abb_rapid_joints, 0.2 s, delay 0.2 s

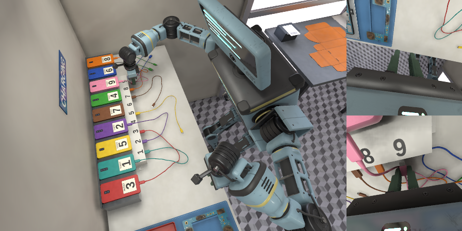R joints 114 57 -92 85 89 -84 29, 556 -391 890, 1 2 -100, -1 -100 -2, 15. L joints 137 72 -81 124 111 -110 54, 370 342 1092, 1 2 -100, -2 -100 -2, 23. Torso joints 406. Base. Camera 566 494 1857, -15 -51 -85, -96 29 0
T_ROB_R: MoveAbsJ [113.7,56.8,-92.3,85.2,89.3,-84.0,28.9], vmax, fine, tool0;
T_ROB_R: g_MoveTo 14.7;
T_ROB_L: MoveAbsJ [136.7,72.2,-80.7,123.6,110.7,-110.0,54.1], vmax, fine, tool0;
T_ROB_L: g_MoveTo 23.2;
Set_torso [405.7];
Set_base [0.0,0.0,0.0];

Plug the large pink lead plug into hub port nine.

T_ROB_R: MoveAbsJ [113.4,54.9,-91.9,80.6,89.3,-84.0,26.2], vmax, fine, tool0;
T_ROB_R: g_MoveTo 0.2;
